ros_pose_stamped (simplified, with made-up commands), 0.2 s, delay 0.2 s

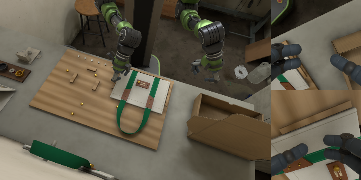R 455 -93 62, -1 2 -100, -85 52 2, 21, tips 0 -20 130, 12 19 130, -12 18 130. L 468 295 141, 0 0 -100, 70 71 0, 41, tips 0 30 130, 12 -28 131, -12 -28 131. Base. Camera 913 -41 800, -46 3 -89, -6 100 7
right_pose: {position: {x: 0.4551, y: -0.0926, z: 0.0624}, orientation: {x: -0.490, y: 0.872, z: 0.011, w: 0.002}}
right_gripper: {position: 0.0214}
right_thumb: {thumb_x: 0.0000, thumb_y: -0.0199, thumb_z: 0.1296}
right_index: {index_x: 0.0115, index_y: 0.0190, index_z: 0.1304}
right_middle: {middle_x: -0.0115, middle_y: 0.0182, middle_z: 0.1304}
left_pose: {position: {x: 0.4679, y: 0.2947, z: 0.1409}, orientation: {x: -0.380, y: -0.925, z: 0.002, w: 0.001}}
left_gripper: {position: 0.0411}
left_thumb: {thumb_x: 0.0000, thumb_y: 0.0297, thumb_z: 0.1296}
left_index: {index_x: 0.0115, index_y: -0.0285, index_z: 0.1306}
left_middle: {middle_x: -0.0115, middle_y: -0.0285, middle_z: 0.1306}
base: {forward: 0.0000, left: 0.0000, turn_left: 0.000}

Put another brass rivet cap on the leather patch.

right_pose: {position: {x: 0.4407, y: -0.2110, z: 0.0585}, orientation: {x: -0.332, y: 0.943, z: 0.003, w: -0.002}}
right_gripper: {position: 0.0211}
right_thumb: {thumb_x: 0.0000, thumb_y: -0.0195, thumb_z: 0.1299}
right_index: {index_x: 0.0115, index_y: 0.0191, index_z: 0.1303}
right_middle: {middle_x: -0.0115, middle_y: 0.0185, middle_z: 0.1306}
left_pose: {position: {x: 0.4680, y: 0.2948, z: 0.1408}, orientation: {x: -0.380, y: -0.925, z: 0.002, w: 0.002}}
left_gripper: {position: 0.0413}
left_thumb: {thumb_x: 0.0000, thumb_y: 0.0296, thumb_z: 0.1296}
left_index: {index_x: 0.0115, index_y: -0.0280, index_z: 0.1305}
left_middle: {middle_x: -0.0115, middle_y: -0.0280, middle_z: 0.1305}
base: {forward: -0.0002, left: -0.0001, turn_left: 0.000}
